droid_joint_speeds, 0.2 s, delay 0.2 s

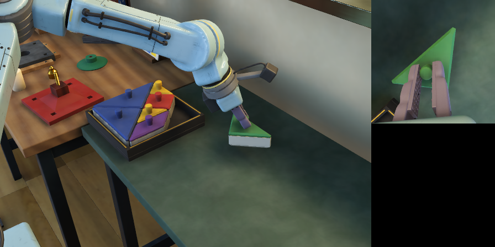R joints -59 59 -75 106 54 51 157, 614 83 85, 39 -22 -90, -51 -86 -1, 15. Torso joints 399. Camera 135 -497 600, 42 71 -56, 83 -55 -8

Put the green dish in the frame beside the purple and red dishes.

[-0.01, -0.36, 0.23, 0.14, 0.11, -0.23, -0.70, 1.00, 0.000]
